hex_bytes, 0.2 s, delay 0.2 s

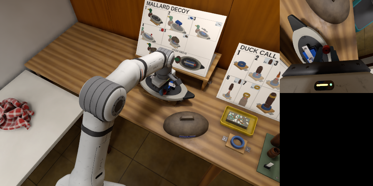R 47 768 574, 0 100 0, -73 0 -69, 23. Base. Camera 900, -7 80 59, 100 9 0

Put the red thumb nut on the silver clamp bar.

7EF6A47D780A7EE85FE1F800800800
